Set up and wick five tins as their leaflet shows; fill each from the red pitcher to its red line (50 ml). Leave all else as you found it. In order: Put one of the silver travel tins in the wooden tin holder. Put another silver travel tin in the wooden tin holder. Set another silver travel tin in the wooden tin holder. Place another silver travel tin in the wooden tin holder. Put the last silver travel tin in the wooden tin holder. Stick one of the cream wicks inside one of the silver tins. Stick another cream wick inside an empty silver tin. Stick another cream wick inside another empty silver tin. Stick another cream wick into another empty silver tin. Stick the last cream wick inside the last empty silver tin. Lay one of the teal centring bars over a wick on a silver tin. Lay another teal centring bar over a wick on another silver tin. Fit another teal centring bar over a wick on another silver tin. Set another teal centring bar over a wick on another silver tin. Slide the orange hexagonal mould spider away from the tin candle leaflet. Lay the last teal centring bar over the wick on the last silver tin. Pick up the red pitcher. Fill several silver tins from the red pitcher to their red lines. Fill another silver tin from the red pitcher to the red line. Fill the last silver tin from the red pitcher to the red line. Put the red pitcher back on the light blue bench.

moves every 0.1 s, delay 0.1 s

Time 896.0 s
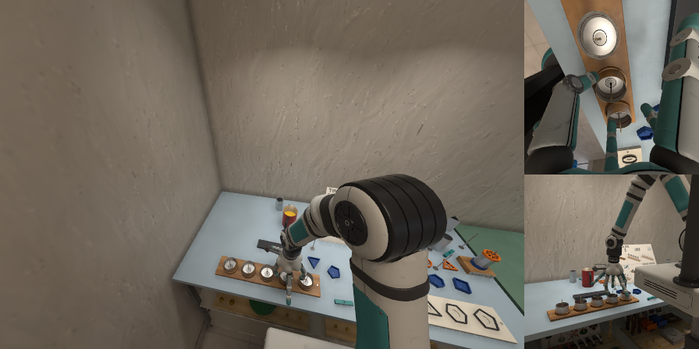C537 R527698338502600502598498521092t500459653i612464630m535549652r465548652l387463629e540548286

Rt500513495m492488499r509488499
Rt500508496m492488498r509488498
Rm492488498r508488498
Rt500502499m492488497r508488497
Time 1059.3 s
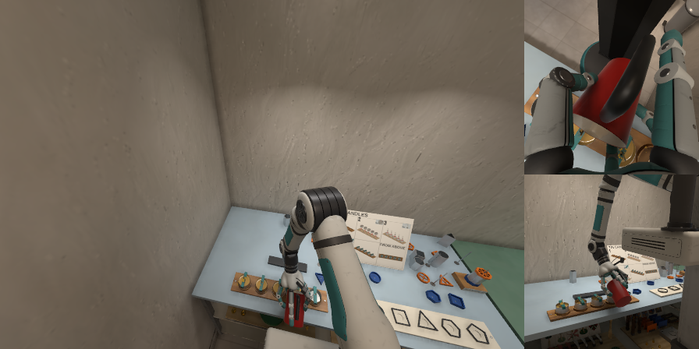C537 R536728317510580441419541542077t500454646i599467640m525538646r473539646l411471645e536582321

R522491495
R524496495501500499500
R524500495
R523503494501500500500
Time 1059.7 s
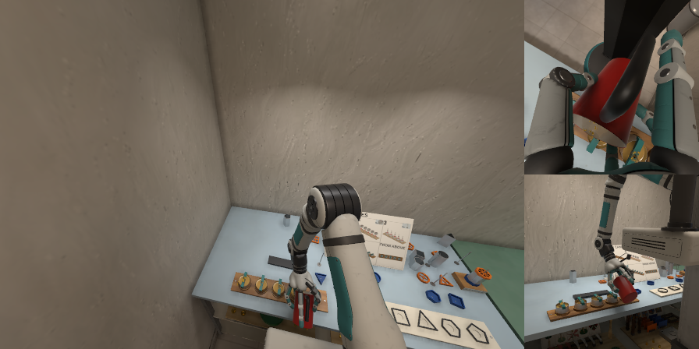C537 R545726316510581443419540543077t500454646i599467640m525538646r473539646l411471645e542578319

R520508495501500500500
R515513496501500499500
R510514497
R506512498
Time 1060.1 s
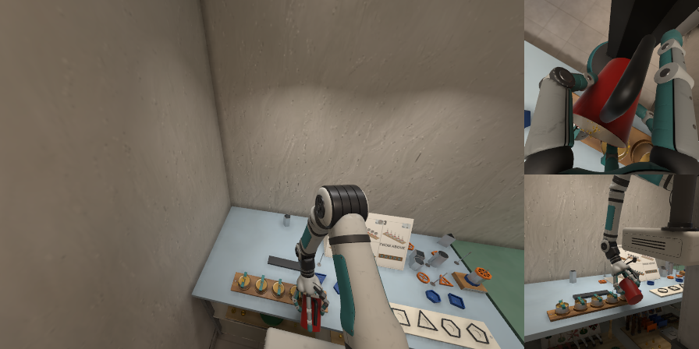C537 R552730314510582444419540544077t500454646i599467640m525538646r473539646l411471645e547580321

R504508499501500500500
R503505499
R502502499
R501500499
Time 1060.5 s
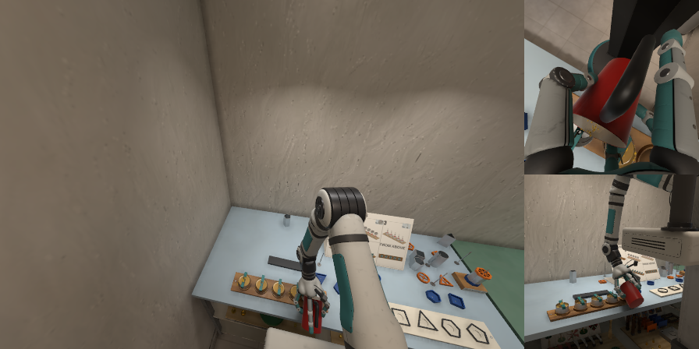C537 R554734314511582444420540544077t500454646i599467640m525538646r473539646l411471645e549584323

hold
hold
hold
hold
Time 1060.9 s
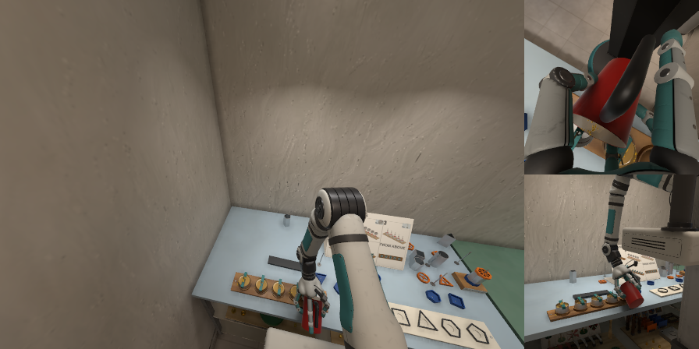C537 R554735314511583445420540544077t500454646i599467640m525538646r473539646l411471645e549584323

hold
hold
hold
R501498499499500500500
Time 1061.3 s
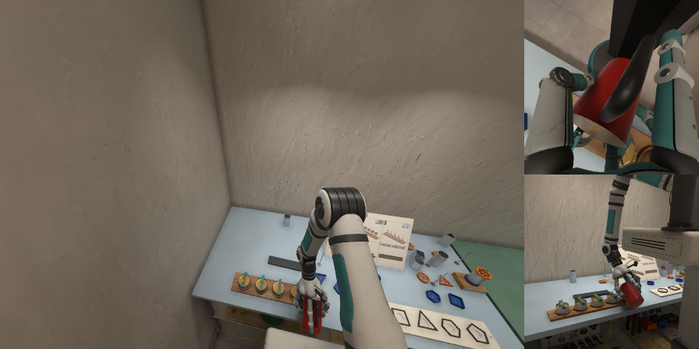C537 R554735314511583445420540544077t500454646i599467640m525538646r473539646l411471645e549584323

R501498499497500501500
R500498500496500501500
R500497501495500501500
R501497501493500502500
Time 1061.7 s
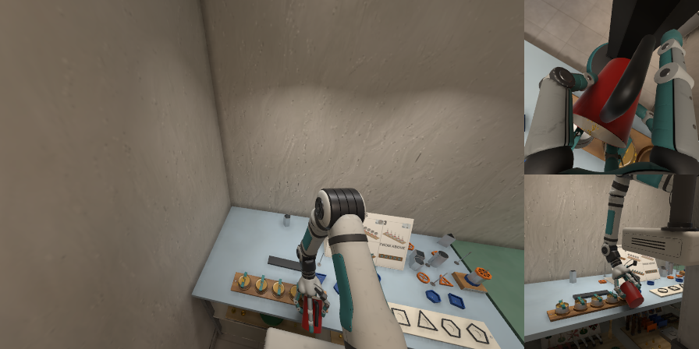C537 R554734314510580441419541542077t500454646i599467640m525538646r473539646l411471645e549585324

R501497500492500502500
R501496501492500502500
R501496501492500501500
R501496502493500501500
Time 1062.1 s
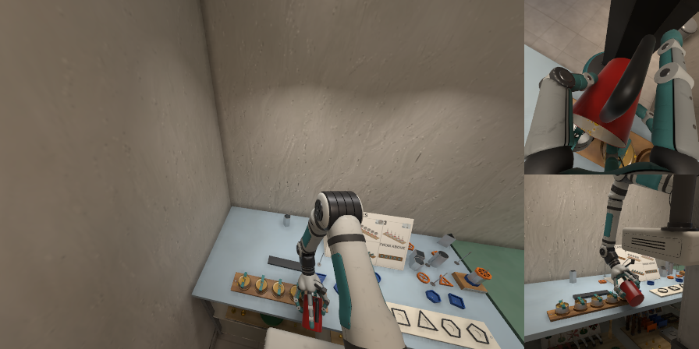C537 R554733314508573432418544537077t500454646i599467640m525538646r473539646l411471645e550589326

R501497501494500501500m489480493r514479493
R502497500495500501500
R501498500496500501500
R501498500497500501500
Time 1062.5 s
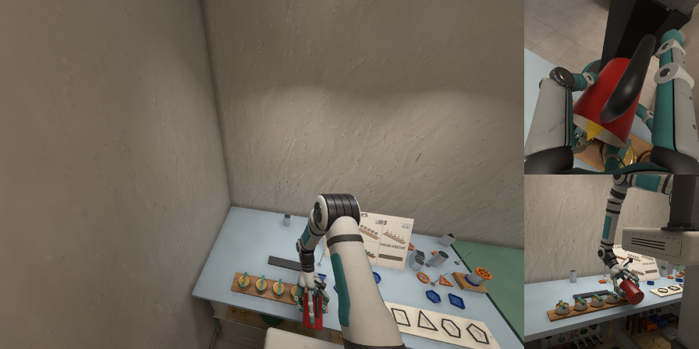C537 R554732315507567426417546533077t500454646i599467640m525538646r473539646l411471645e550593328

R501498500497500501500
R501498499497500501500
R501498500498500500500
R501498500498500500500
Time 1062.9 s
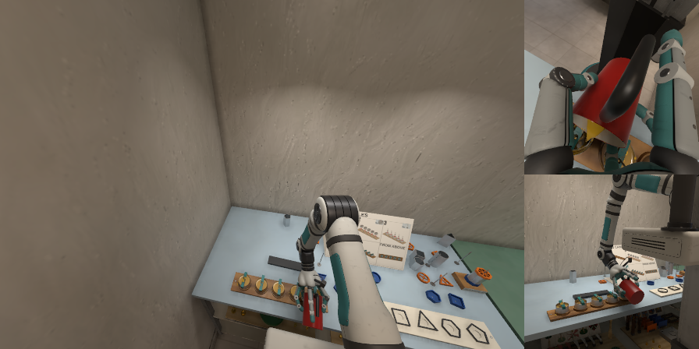C537 R554731315506564423417546531077t500454646i599467640m526538646r473539646l411471645e551595328

R501498500497500501500
R501498500
R501498500498500500500
R501498500497500500500
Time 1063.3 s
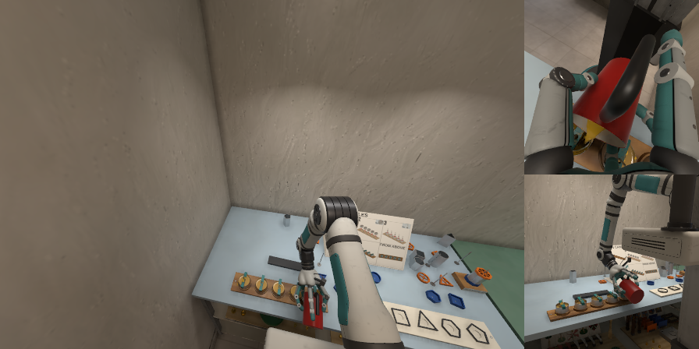C537 R555731316506561421417546530077t500454646i599467640m526538646r473539646l411471645e551597329

R501498500497500501500
R501498500498500501500
R501498500498500501500
R500499498501500500500
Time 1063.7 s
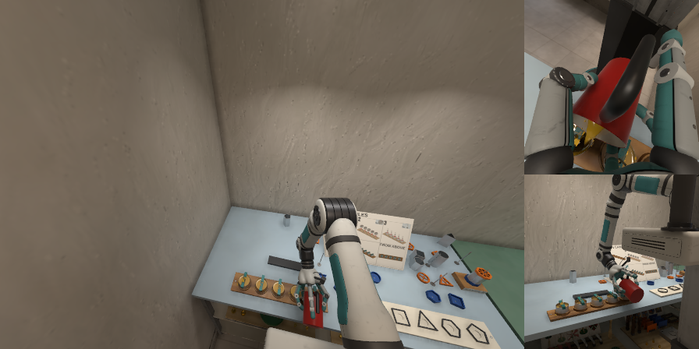C537 R555731316505558419416547528077t500454646i599467640m526538646r473539646l411471645e551599330

R500500497505500499500
R500500496507500498500
R500501496508500498500
R500502497508500499500
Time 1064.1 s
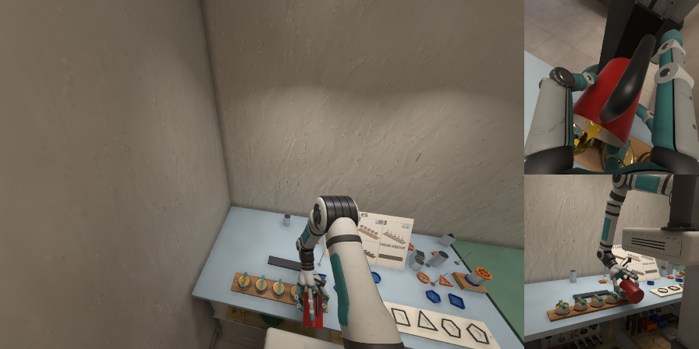C537 R554731315506564423417546531077t500454646i599467640m526538646r473539646l411471645e551596329

R500501497507500499500
R501500497505500499500
R501500497503500499500
R501500499502500500500
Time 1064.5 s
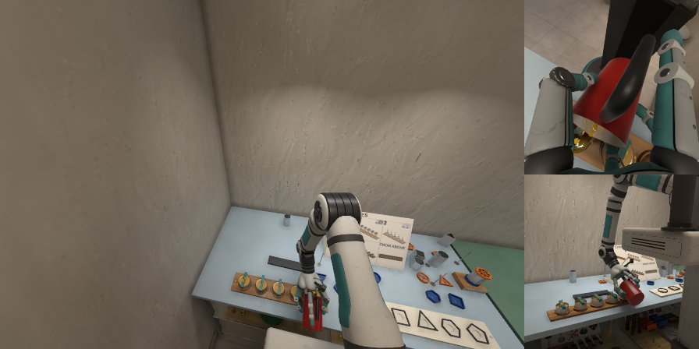C537 R554732315507570429418545536077t500454646i599467640m526538646r473539646l411471645e550592327

hold
hold
hold
hold
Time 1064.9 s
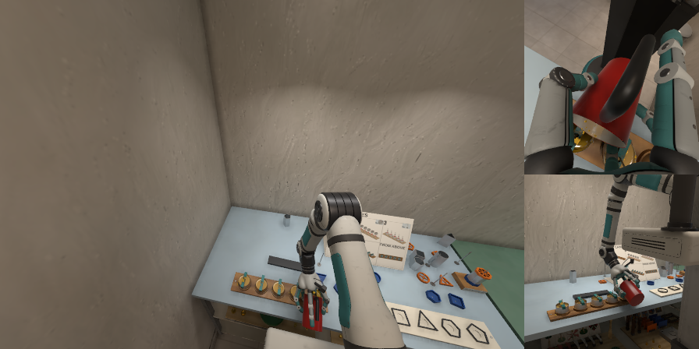C537 R554733315507571430418544536077t500454646i599467640m526538646r473539646l411471645e550591327

hold
hold
hold
hold
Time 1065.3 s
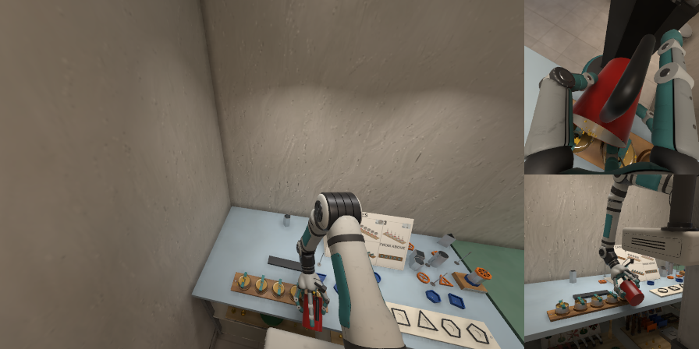C537 R554733315507571430418544536077t500454646i599467640m526538646r473539646l411471645e550591327

hold
hold
hold
hold
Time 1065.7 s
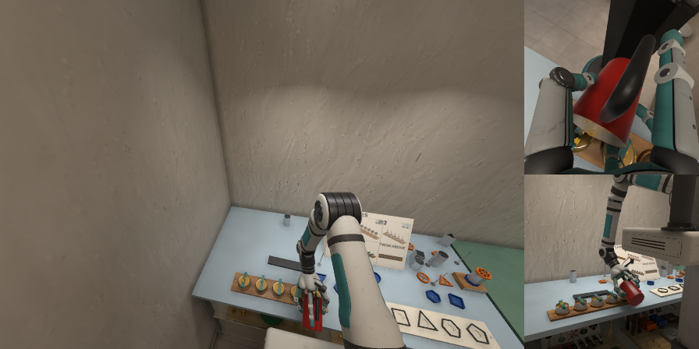C537 R554733315507571430418544536077t500454646i599467640m526538646r473539646l411471645e550591327

hold
hold
hold
hold
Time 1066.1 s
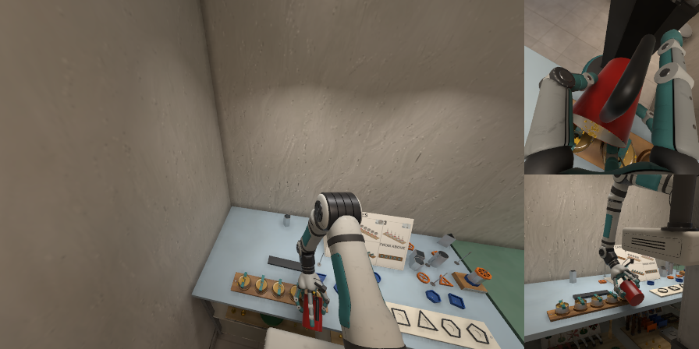C537 R554733315507571430418544536077t500454646i599467640m526538646r473539646l411471645e550591327

Rt500526491m487481493
hold
hold
hold
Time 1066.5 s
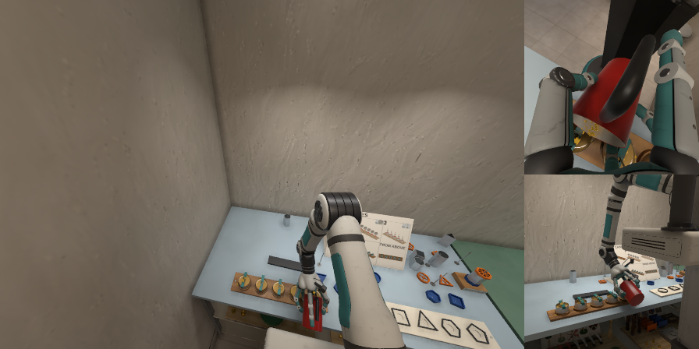C537 R554733315507571430418544536077t500454646i599467640m525538646r473539646l411471645e550591327

hold
hold
hold
hold
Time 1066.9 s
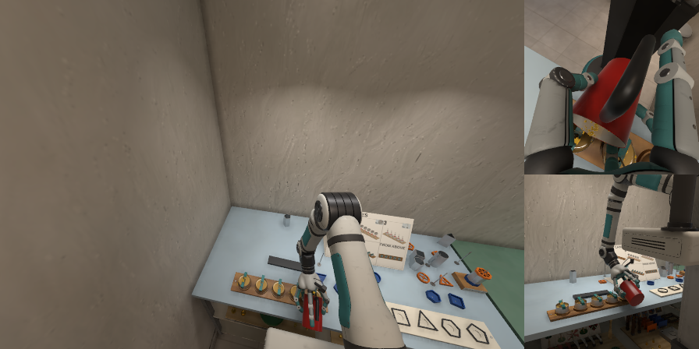C537 R554733315507571430418544536077t500454646i599467640m525538646r473539646l411471645e550591327

R500495499
R500490499
R501484498502500499500
R501480498504500499500
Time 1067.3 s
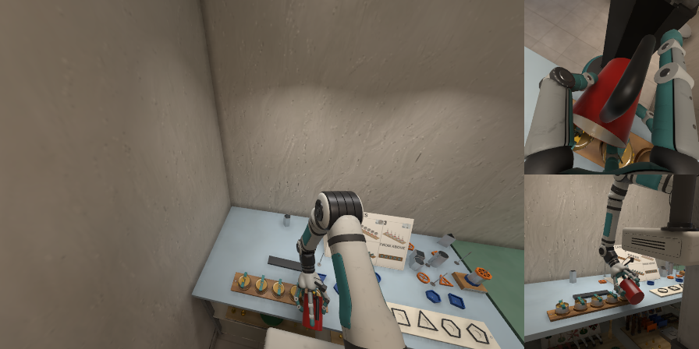C537 R554730314508571430418544536077t500454646i599467640m525538646r473539646l411471645e550589326

R500475497506500499500
R500471497508500499500
R500472497508500499500
R501475497507500498500
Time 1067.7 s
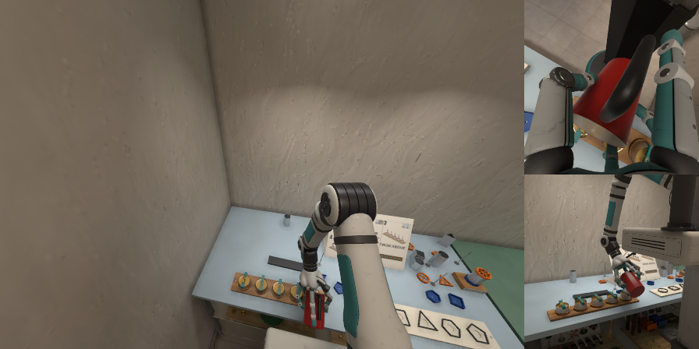C537 R554719314509578439419541541077t500454646i599467640m525538646r473539646l411471645e550576319

R501480497505500498500
R500484498504500499500
R500489498503500500500
R501492498
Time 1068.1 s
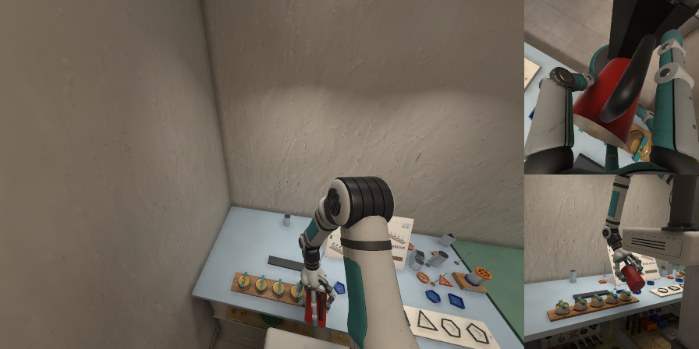C537 R554712314511583445420540544077t500454646i599467640m525538646r473539646l411471645e549566311

hold
R501498500500500500500
hold
hold
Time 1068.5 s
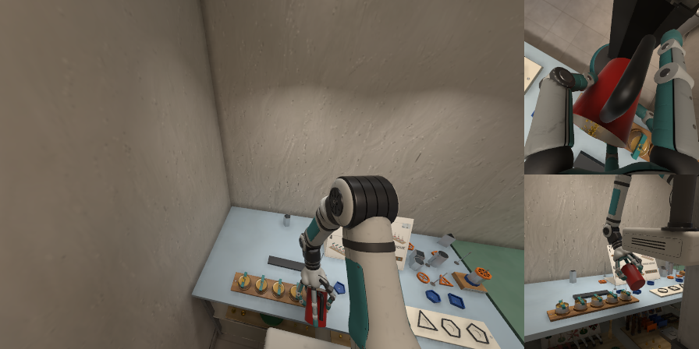C537 R554711314511583446420539545077t500454646i599467640m525538646r473539646l411471645e549564309

hold
hold
B500502500
B500511500
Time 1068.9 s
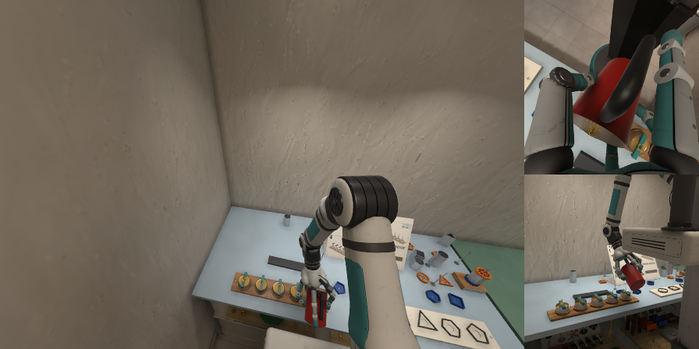C537 R554711314511583446420539545077t500454646i599467640m525538646r473539646l411471645e549564309

B500523500
Rm489480494 B500535500
B500545500
B500552501
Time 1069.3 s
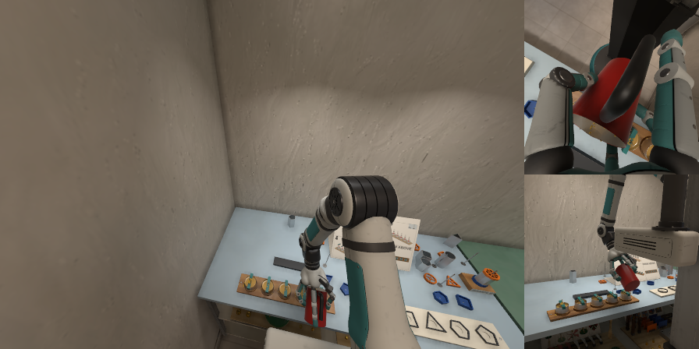C537 R553711314510583446419539545077t500454646i599467640m525538646r473539646l411471645e547564309

B500554501
B500553500
B500548500
Rm487480493r513478493 B500541500
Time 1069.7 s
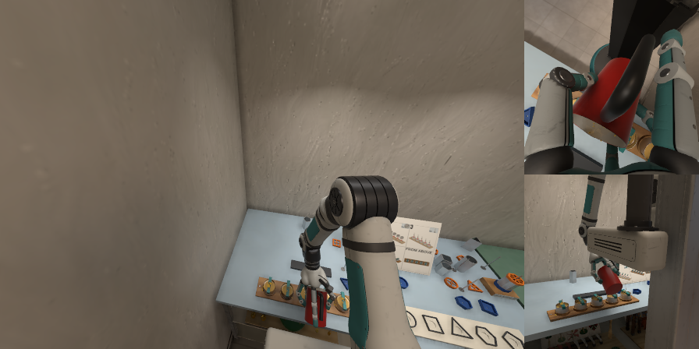C537 R554711314511583446420540545077t500454646i599467640m526538647r473539646l411471645e552564308

B500531500
B500519500
hold
hold
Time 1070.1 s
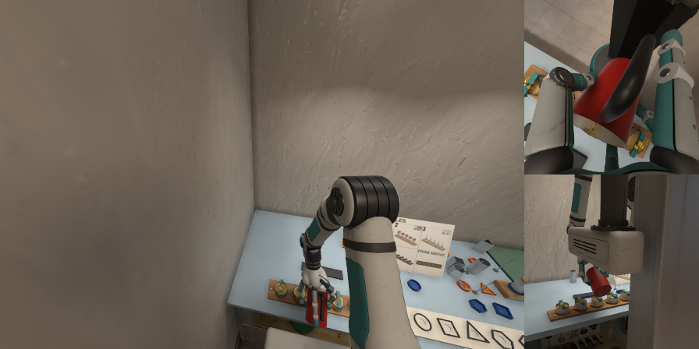C537 R556711313511583446420540545077t500454646i599467640m525538646r473539646l411471645e551564309

hold
hold
hold
hold
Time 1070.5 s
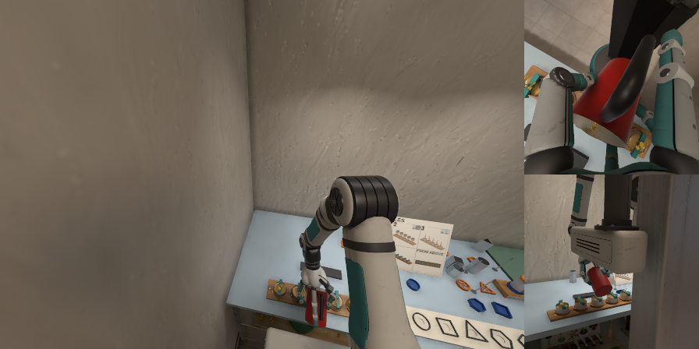C537 R554711314511583446420539545077t500454646i599467640m525538646r473539646l411471645e548564309

hold
hold
hold
hold
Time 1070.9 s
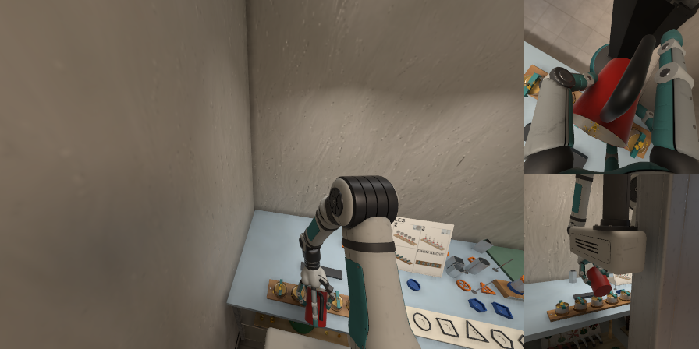C537 R554711314511583446420539545077t500454646i599467640m525538646r473539646l411471645e549564309

R498502500499499500500
R495505500499498500500
R491508501498498501500
R489511501497497501500
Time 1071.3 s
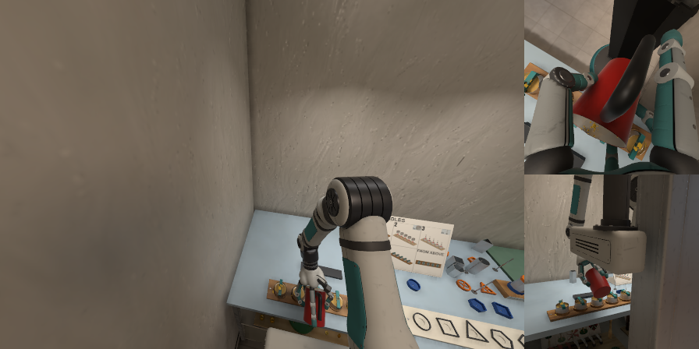C537 R553712314512583445419540543077t500454646i599467640m525538646r473539646l411471645e548566310

R487516502497495501500
R484518503497495501500
R482519504496495500500
R482520504496494500500
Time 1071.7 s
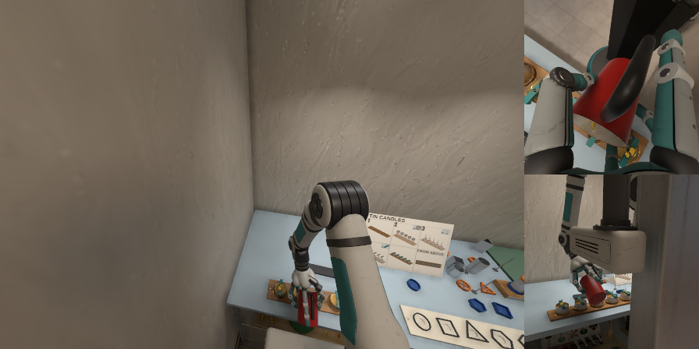C537 R546720316515580442416541535077t500454646i599467640m525538646r473539646l411471645e542573316

R484518503496495501500
R487516502497496501500
R492513501498497501500
R495511500498498500500
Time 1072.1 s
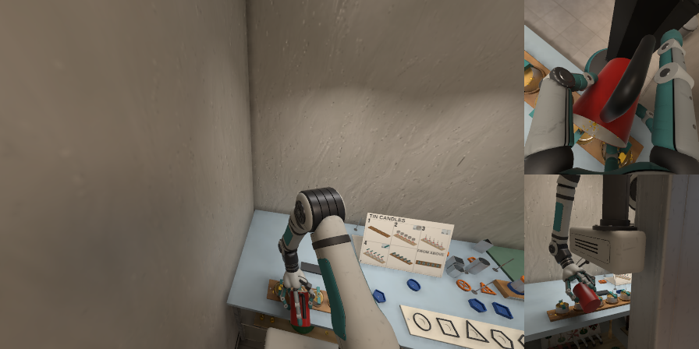C537 R539728317519576438413542526077t500454646i599467640m525538646r472539646l411471645e535583321

R498508499499499500500
R500505499
R501504499
R501504499
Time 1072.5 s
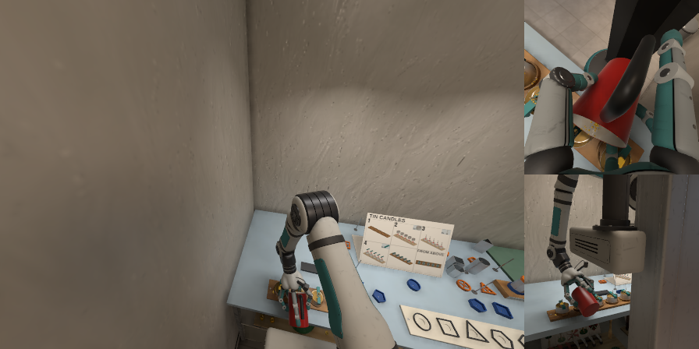C537 R538732317520575437413543524077t500454646i599467640m525538646r472539646l411471645e534588323

R501503499
R501501500
R501500499
hold
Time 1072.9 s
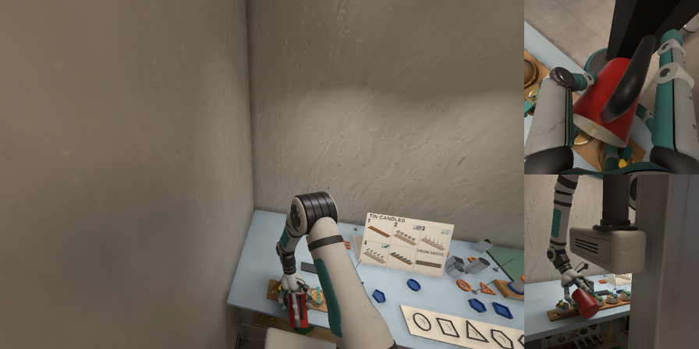C537 R538733317520576438413543524077t500454646i599467640m525538646r472539646l411471645e534589324

hold
R500499499
hold
hold
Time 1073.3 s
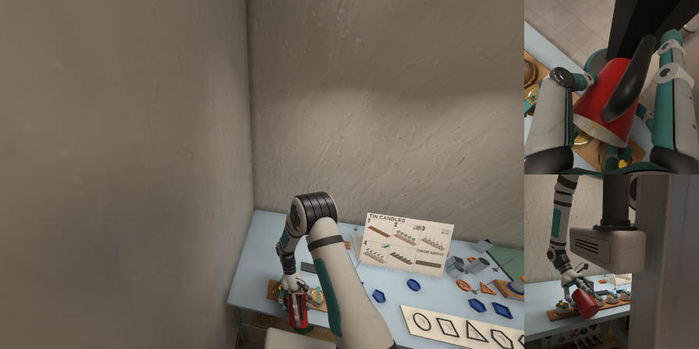C537 R538734317520576438413543524077t500454646i599467640m525538646r472539646l411471645e533590324

hold
Rm489480493r514479493
hold
hold
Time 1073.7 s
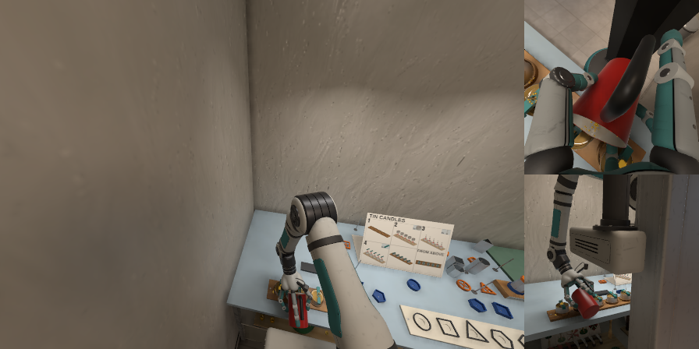C537 R538734317520576438413543524077t500454646i599467640m525538646r473539646l411471645e533590324

R501499499
hold
hold
hold
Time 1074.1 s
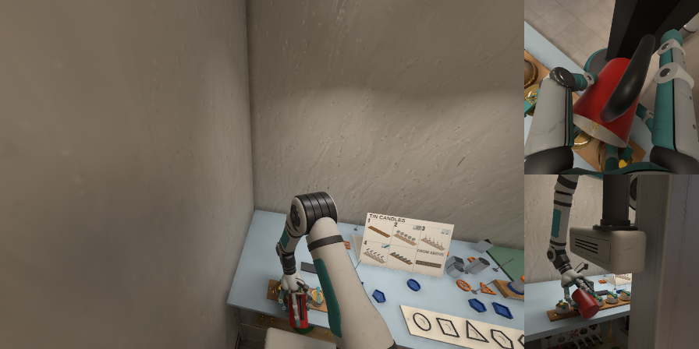C537 R538734317520576438413543524077t500454646i599467640m525537646r473539646l411471645e533590324

hold
hold
hold
hold
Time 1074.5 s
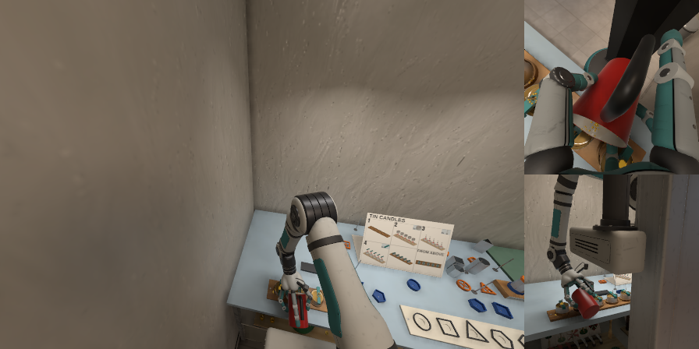C537 R538734317520576438413543524077t500454646i599467640m525537646r473539646l411471645e533590324

hold
hold
hold
hold
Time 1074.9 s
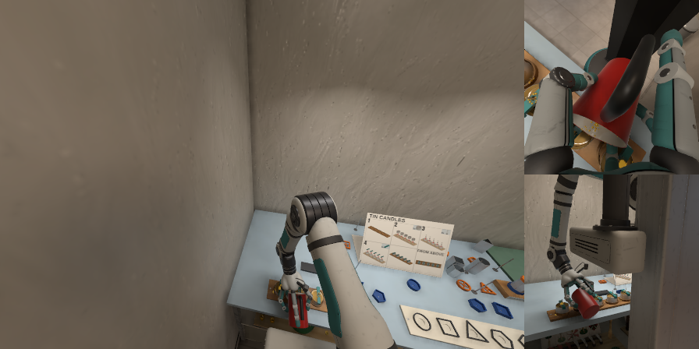C537 R538734317520576438413543524077t500454646i599467640m525537646r473539646l411471645e533590324

hold
hold
hold
hold
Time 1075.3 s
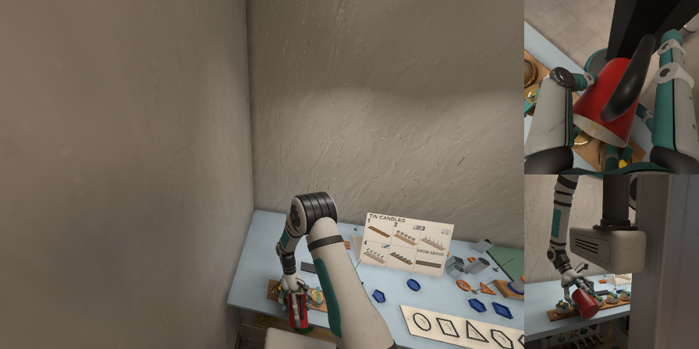C537 R538734317520576438413543524077t500454646i599467640m525537646r473539646l411471645e533590324

hold
hold
hold
hold
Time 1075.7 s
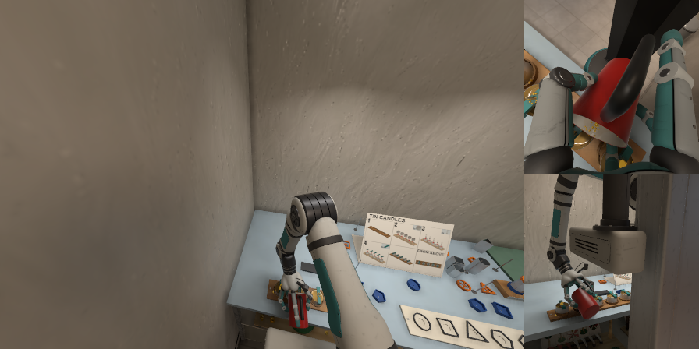C537 R538734317520576438413543524077t500454646i599467640m525537646r473539646l411471645e533590324

hold
hold
hold
hold
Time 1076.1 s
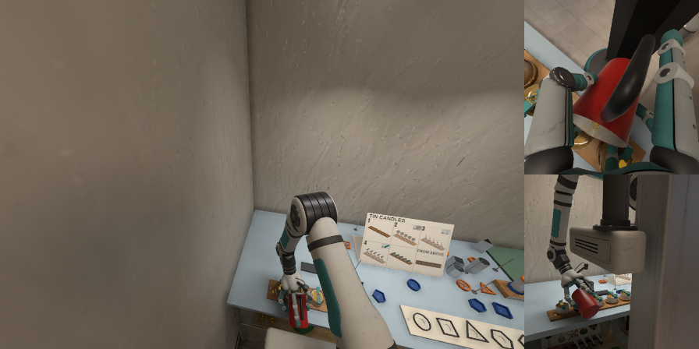C537 R538734317520576438413543524077t500454646i599467640m525537646r473539646l411471645e533590324

hold
R501498500499500500500
R501498500497500500500
R501498500495500501500
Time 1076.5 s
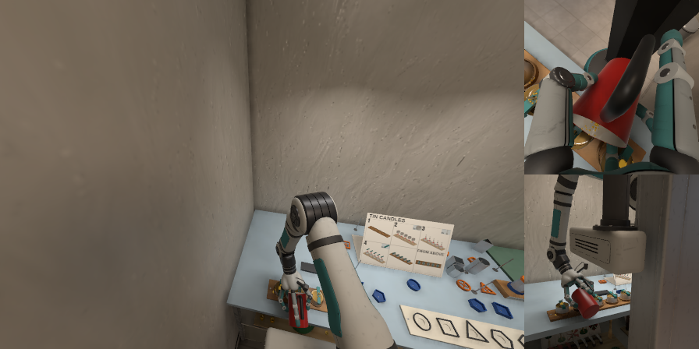C537 R538733318520575437413543524077t500454646i599467640m525537646r473539646l411471645e533590324

R501497500494500501500
R501496502493499500500
R501496502493499500500
R501496501492500501500
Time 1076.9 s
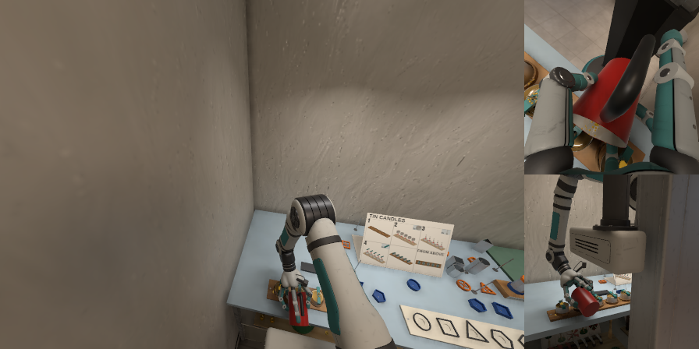C537 R539732318520569430413545519077t500454646i599467640m525537646r473539646l411471645e534593326

R501495501492500501500m488480492
R501496502492500500500
R500496502493500500500
R501498499498500500500
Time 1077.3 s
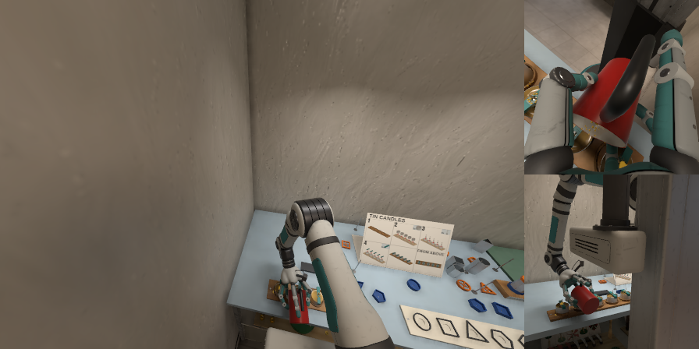C537 R539731319519560422412546514077t500454646i599467640m525537646r473539646l411471645e534599328

R501500497503500500500
R501501496507500500500
R500502496508500500500
R500502496508500500500
